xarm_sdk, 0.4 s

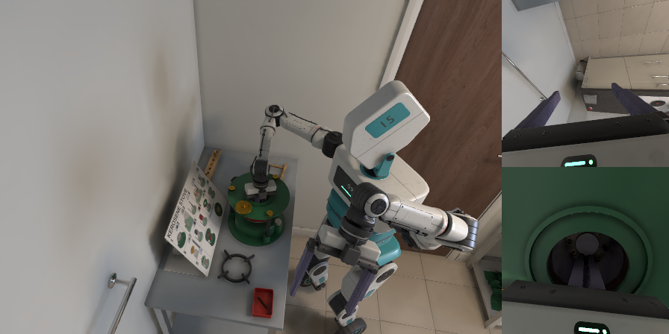R 369 -264 121, 3 12 -99, -97 23 0, 9. L 551 342 618, 48 28 -83, -76 60 -24, 128. Base. Camera 878 569 1398, -33 -62 -71, -90 44 4
right.set_servo_cartesian([368.7, -263.9, 120.8, 179.9, 7.0, -103.3])
right.set_gripper_position(57)
left.set_servo_cartesian([551.1, 341.5, 618.3, -163.9, 30.5, -120.0])
left.set_gripper_position(850)
base.move(0.0, 0.0, 0.0)

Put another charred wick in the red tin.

right.set_servo_cartesian([368.7, -263.9, 136.8, 179.9, 7.0, -103.3])
right.set_gripper_position(3)
base.move(-0.1, 0.0, 0.0)
